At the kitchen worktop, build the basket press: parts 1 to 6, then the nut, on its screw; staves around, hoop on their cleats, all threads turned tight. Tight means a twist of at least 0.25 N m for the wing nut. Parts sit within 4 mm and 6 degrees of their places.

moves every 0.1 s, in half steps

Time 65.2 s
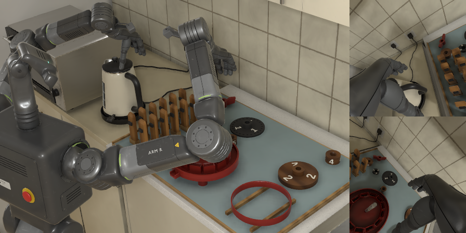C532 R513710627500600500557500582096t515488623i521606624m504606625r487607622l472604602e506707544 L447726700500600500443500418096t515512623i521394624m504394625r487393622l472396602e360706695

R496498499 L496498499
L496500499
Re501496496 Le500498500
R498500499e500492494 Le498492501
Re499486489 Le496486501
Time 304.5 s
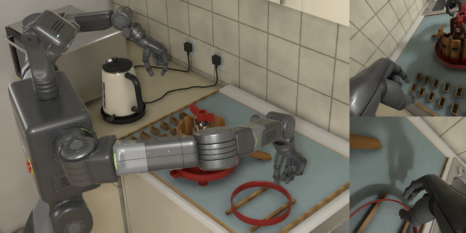C532 R561780592475594479572533561024t515527625i523566626m506566625r490540566l478539559e510702528 L467739698500598483400500501012t515472624i515434626m506457574r490460566l478461560e366700714

hold
R499496496 L500496494
hold
hold
hold
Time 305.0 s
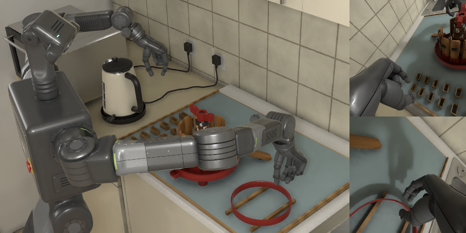C532 R561780592475594479572533561024t515527625i523566626m506566625r490540566l478539559e510702528 L467739698500598483400500501012t515472624i515434626m506457574r490460566l478461560e366699714

R499514498
R499530498502498501500
R499540498
R501534498
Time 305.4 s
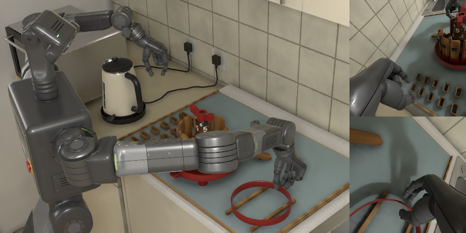C532 R561786592475595479572533562024t515527625i523566626m506566625r490540566l478539559e510705529 L467739698500598483400500501012t515472624i515434626m506457574r490460566l478461560e366699714

R498520499
hold
R499498498
hold
hold
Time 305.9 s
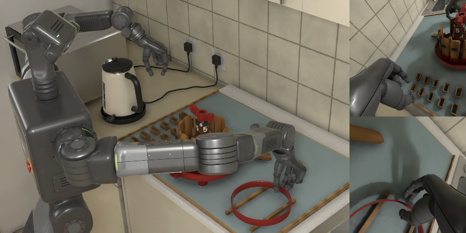C532 R561788592475595479572532562024t515527625i523566626m506566625r490540566l478539559e510707529 L467739698500598483400500501012t515472624i515434626m506457574r490460566l478461560e366699714

Rt500506500i500495500m500495500
hold
Rt500505500i500494500m500495500
Rt500505500i500494500m500495500
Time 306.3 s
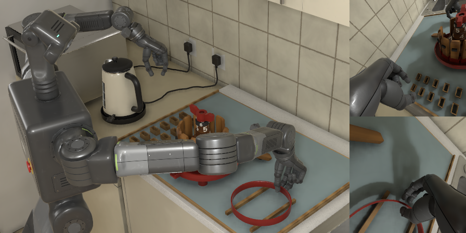C532 R561788592475595479572533562012t515533625i523560626m506561626r490540566l478539559e510707529 L467739698500598483400500501012t515472624i515434626m506457574r490460566l478461560e366699714

Rt500505500i500494500m500495500
Rt500505500i500494500m500494500
Rt500505500i500494500m500494500
Rt500501500i500495500m500494500
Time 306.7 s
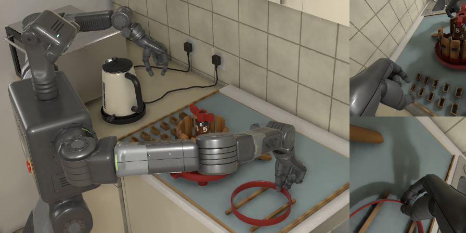C532 R561787592475595479572532562002t515537625i524554626m506554626r490540566l478539559e510707529 L467739698500598483400500501012t515472624i515434626m506457574r490460566l478461560e366699714

Rt501509497i499495498m500497498
Rt503526488i497488494m499490493r500500498l501501498
Rt506540477i495482490m499484489r500500497
Rt506541475i495479489m499483489l501500497
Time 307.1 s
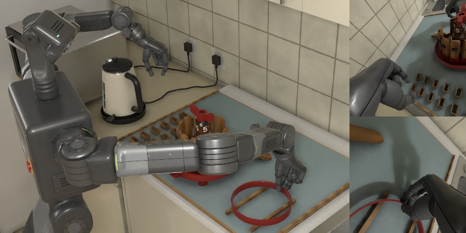C532 R561788592475595479572532562000t515540624i524552625m505553624r490540563l479540557e510707529 L467739698500598483400500501012t515472624i515434626m506457574r490460566l478461560e366699714

Ri494479489m499482489r500500497l500500498
Rr500500497l500500498
R499494498l500501498
R499490498r500500497l501501498
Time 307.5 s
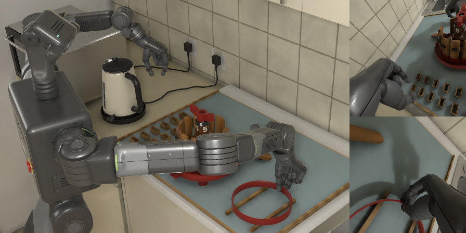C532 R561788592476595479572532562000t515540624i524552625m507553625r490540560l479540555e510707529 L467739698500598483400500501012t515472624i515434626m506457574r490460566l478461560e366699714

R498480499
R498468499m498481488r500501497l500501498
R498460499
R499456498
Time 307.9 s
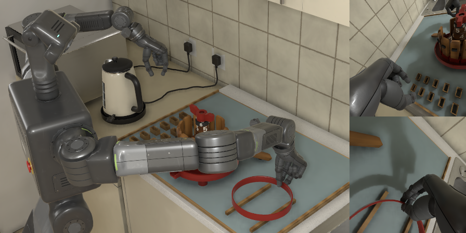C532 R561782592476595480572532562000t515540624i524552625m506553625r490541557l478541552e510704528 L467739698500598483400500501012t515472624i515434626m506457574r490460566l478461560e366699714

R499464498r500501499l500501498
hold
hold
R499496498r499501499
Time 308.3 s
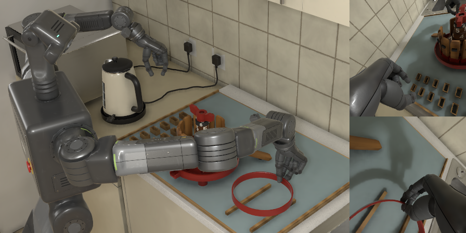C532 R561779592476595480572532562000t515540624i524552625m506553625r490542557l478542551e510702527 L467739698500598483400500501012t515472624i515434626m506457574r490460566l478461560e366699714

hold
R496492499498502501500
R490474506498506501500
R484450514499510502500e496466507
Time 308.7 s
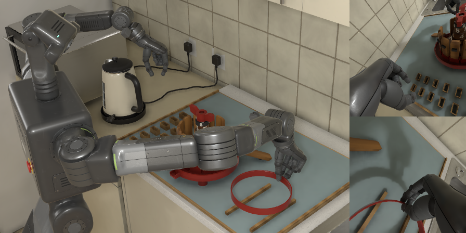C532 R560776593475595480573532560000t515540624i524552625m506553625r490542556l478542550e510701527 L468739698500598483400500501012t515472624i515434626m506457574r490460566l478461560e366699714

R477420525500516500500e492446508
R471404529499520502500e487438509
R466392534498522501500
R466392532498522501500
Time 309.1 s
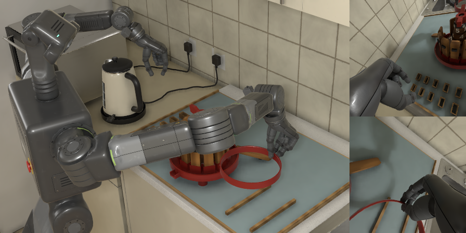C532 R555758599473595483581532549000t515540624i524552625m506553625r490542556l478542550e508690529 L467739698500598483400500501012t515472624i515434626m506457574r490460566l478461560e366699714

R468392535498522499500
R468392535500522500500
R463396535499524502500
R458402540499528502500e475444537
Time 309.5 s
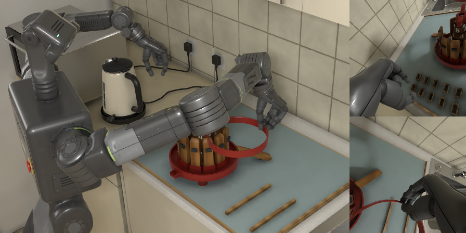C532 R548738607471595488588531536000t515540624i524552625m506553625r490542556l478542550e504679533 L467739698500598482400500501012t515472624i515434626m506457574r490460566l478461560e366699714

R451422549498532501500e472448548
R447448556498536499500e472456555
R444478559498538499500
R444496559500540500500
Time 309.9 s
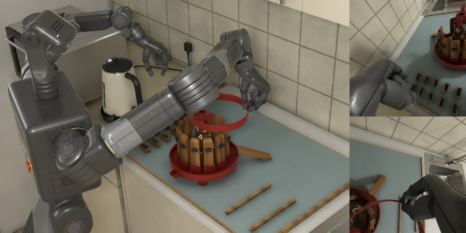C532 R537729619470595495595530512000t515540624i524552625m506553625r490542556l478542550e499669543 L467739698500598482400500501012t515472624i515434626m506457574r490460566l478461560e366699714

R445522557499538502500e490502559
R448542554499536502500e497518557
R458558540499528502500e503526549
R472562525499520502500
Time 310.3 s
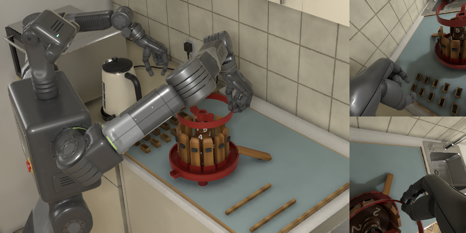C532 R528738629470595501595530491000t515540624i524552625m506553625r490542556l478542550e497671554 L467739698500598482400500501012t515472624i515434626m506457574r490460566l478461560e366699714

R484556512499512502500
R490546506 L499498496
R496524499502502501500
Ri494478488r500501500
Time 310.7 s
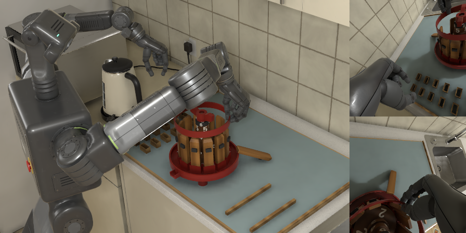C532 R526747631470595503595530487000t515540624i524552625m506553625r490542556l478542550e498675557 L468739698500598483400500501012t515472624i515434626m506457574r490460566l478461560e366699714

hold
hold
R499496498
R499502498
